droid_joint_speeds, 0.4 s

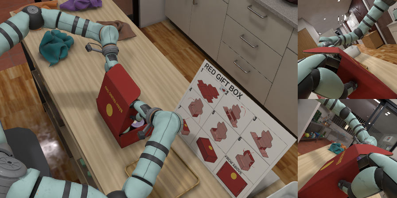R joints 59 45 -34 82 146 -88 -24, 505 -93 994, -22 44 -87, 7 90 43, 0, tips 16 37 101, 18 47 103, 4 49 104. L joints 91 54 -93 72 -30 79 76, 509 93 993, -32 -42 -85, 0 90 -44, 0, tips 18 -36 101, 23 -45 103, 5 -49 103. Torso joints 235. Base. Camera 180 -770 1897, 34 59 -74, 87 -50 0

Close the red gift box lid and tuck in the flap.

[-0.04, -0.07, 0.00, -0.16, -0.04, 0.07, -0.03, 1.00, -0.004, -0.017, 0.011, 0.001, 0.020, 0.010, -0.001, 0.005, 0.002, -0.10, -0.36, -0.05, -0.66, -0.09, 0.62, -0.20, 1.00, -0.002, 0.024, 0.010, -0.001, -0.022, 0.009, 0.000, -0.007, 0.001, 0.000, 0.000, 0.000, 0.000]
